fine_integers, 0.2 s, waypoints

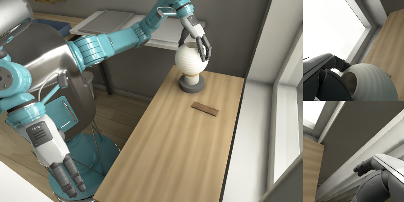R 507 49 235, 0 0 -100, 100 0 0, 96, tips 15 -12 123, 21 106 124, 4 106 125. L 290 591 204, 0 0 -100, -99 -13 0, 96, tips 15 19 120, 21 -107 124, 4 -108 125. Base. Camera 798 122 640, -62 32 -71, 53 84 -9
50663,4894,23455,-22212,-22190,10,9600,1502,-1200,12308,2122,10562,12425,404,10632,12533,28987,59106,20395,23572,-20741,-5,9600,1467,1898,12012,2135,-10725,12362,402,-10810,12495,0,0,0

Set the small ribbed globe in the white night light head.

50625,4868,23505,-22217,-22193,3,9600,1500,-1198,12309,2123,10560,12426,403,10630,12534,27092,61654,19095,24402,-19827,-122,9600,1341,248,12409,2043,-9105,12801,407,-9850,12591,7,-6,1
